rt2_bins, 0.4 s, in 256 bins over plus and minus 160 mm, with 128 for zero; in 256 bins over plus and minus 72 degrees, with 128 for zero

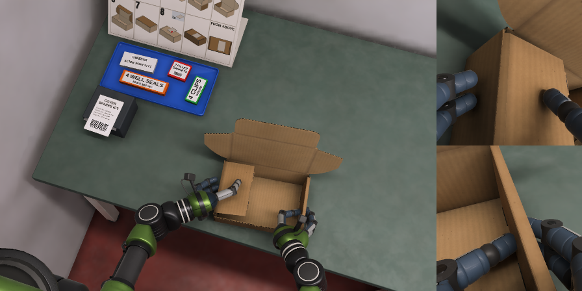R 496 -127 898, 79 -7 -60, -9 -100 0, 3, tips 0 -1 139, 12 18 147, -12 21 148. L 503 86 932, 75 -37 -55, 8 -78 62, 60, tips 0 40 145, 12 -37 146, -12 -38 146. Base. Camera 140 -11 2218, 34 11 -94, 30 -95 0

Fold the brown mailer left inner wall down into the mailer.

0 128 128 128 128 128 128 255 128 130 127 128 126 128 128 127 127 129 127 126 133 129 128 120 128 140 130 128 119 129 128 118 129 128 128 128
